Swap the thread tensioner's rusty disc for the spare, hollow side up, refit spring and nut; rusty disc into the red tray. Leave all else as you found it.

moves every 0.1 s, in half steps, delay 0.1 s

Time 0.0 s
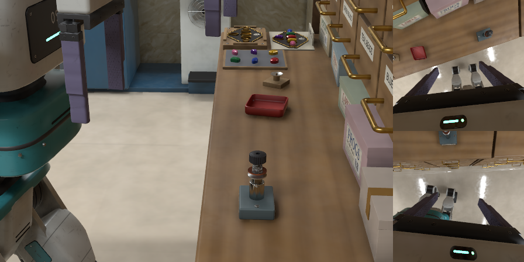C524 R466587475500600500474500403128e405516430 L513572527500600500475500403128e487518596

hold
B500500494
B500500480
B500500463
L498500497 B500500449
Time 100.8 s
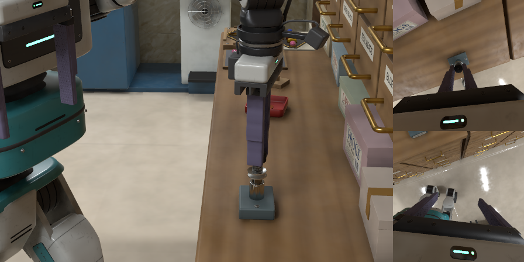C524 R445587461500600500450500413128e376516433 L525614480500600500451500413025e508548553

L502500499500610500500e504510502
L502500499500610500500
L500502500500610500500
L499502498500610500500e503506501
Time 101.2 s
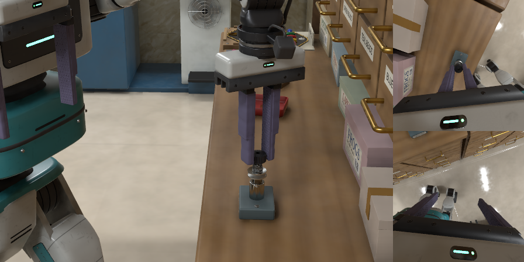C524 R445587461500600500450500413128e376516433 L525614480500600500402500478025e510551554

L499502498500610500500
L499502498500612500500
L499502498500612500500e502508499
L499502498500610500500
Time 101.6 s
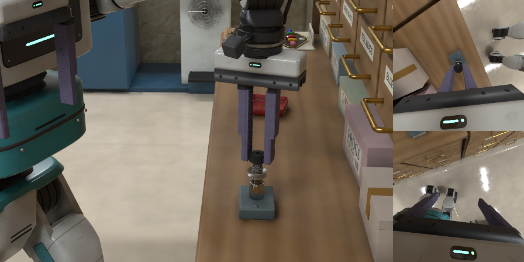C524 R445587461500600500450500413128e376516433 L525614480500600500418500558025e510552554

L499502498500610500500
L499502498501610502500e500508500
L499502498501610502500
L499502498500612500500e502504499
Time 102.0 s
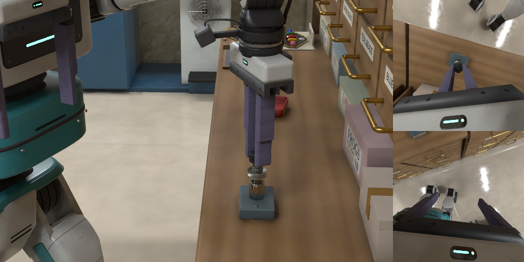C524 R445587461500600500450500413128e376516433 L525614480500600500487500599025e510554553

L500502500500612500500
L500502500500610500500
L500502500500610500500e500504500
L500502500500612500500
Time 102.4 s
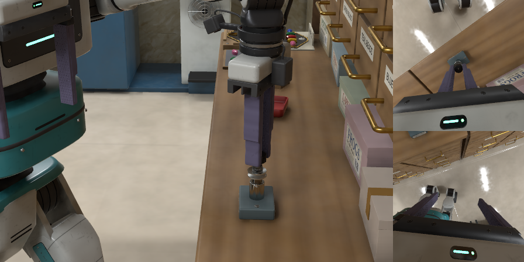C524 R445587461500600500450500413128e376516433 L525614480500600500565500576025e511555553

L500502500500586500500
L500500500500540500500
L500500500500510500500
hold
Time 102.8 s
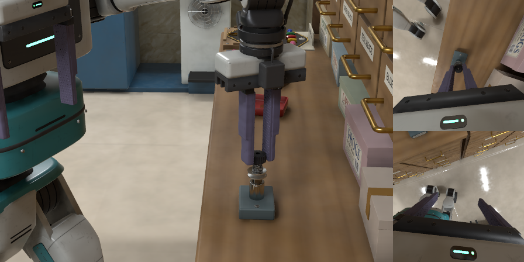C524 R445587461500600500450500413128e376517433 L525614480500600500593500536025e511556553

hold
L500500500500500500510
hold
hold
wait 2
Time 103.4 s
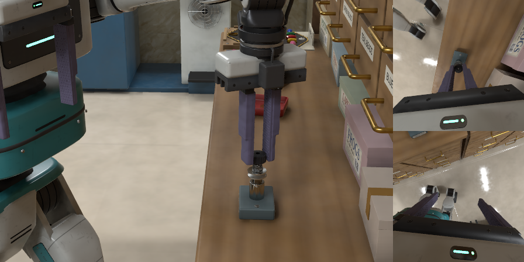C524 R445587461500600500450500413128e376517433 L525614480500600500594500535035e511556553

hold
L500500500500476500500
L500500500500430500500e499492503
L500500500500400500500
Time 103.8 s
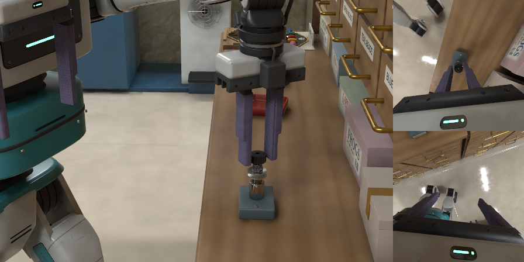C524 R445587461500600500450500413128e376516433 L525614480500600500582500557035e511556553

L500500500500390500500
L500502500500390500500e499494498
L500500500502390499500
L500498500500390500500
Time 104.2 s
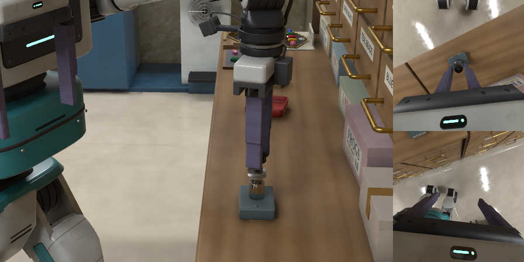C524 R445587461500600500450500413128e376516433 L525614480500600500514500599035e511554553

L500500500500388500500e498490501
L500502500500388500500
L500500500500390500500
L500500500500390500500e497492499
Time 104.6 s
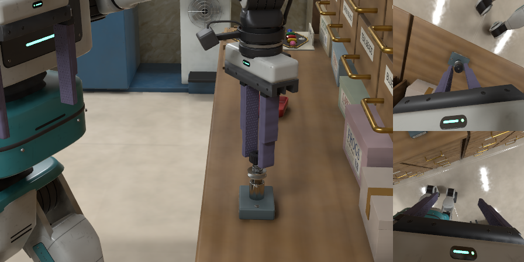C524 R445587461500600500450500413128e376516433 L525614480500600500436500577035e510553554

L500500500500390500500
L500500500500390500500e496490498
L500500500500390500500
L500498500500390500500
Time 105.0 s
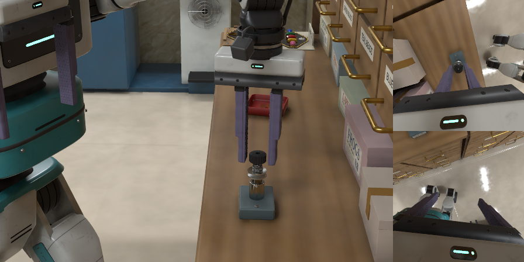C524 R445587461500600500450500413128e376516433 L525614480501600500400501504035e510551554

L500500500500390500500e496488500
L500500500500388500500
L500500500500388500500
L500500500498390501500e497490502
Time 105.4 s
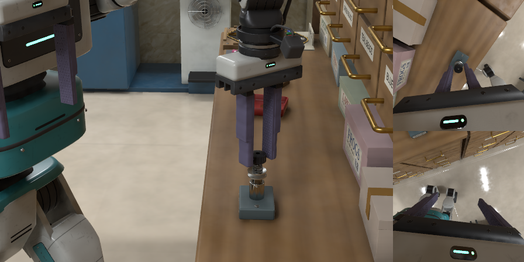C524 R445587461500600500450500413128e376516433 L525614480500600500430501428035e509549553

L500500500498390501500
L500500500500390500500e493486500
L500500500500390500500
L500500500500390500500
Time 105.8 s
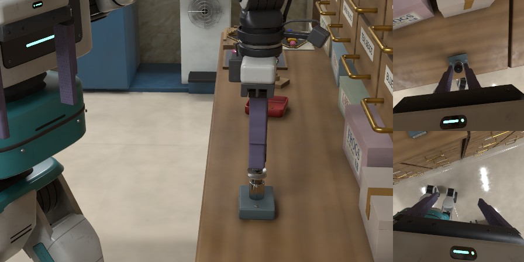C524 R445587461500600500450500413128e376516433 L525614480500600500506500400035e508546553

L500500500500390500500e493488500
L500498500500390500500
L500498500498390501500
L500500500498388501500e493484500
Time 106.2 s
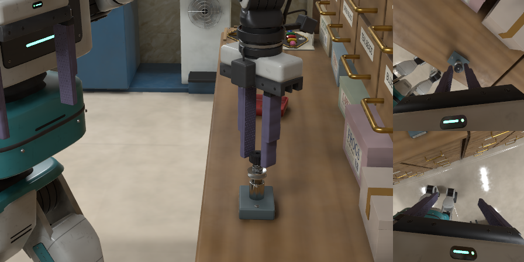C524 R445587461500600500450500413128e376516433 L525614480500600500578500437035e507544553

L500500500500388500500
L500500500500414500500
L500502500500460500500
L500500500500490500500
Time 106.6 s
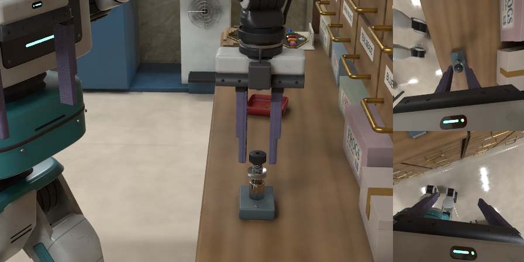C524 R445587461500600500450500413128e376516433 L525614480500600500600500492035e505542553

hold
hold
L500500500500502500495
hold
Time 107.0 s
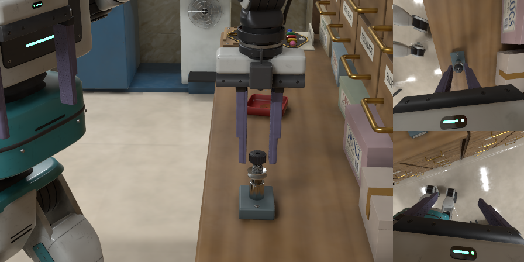C524 R445587461500600500450500413128e376516433 L525614480500600500600500493035e505542552

hold
hold
L500500500500500500495
hold
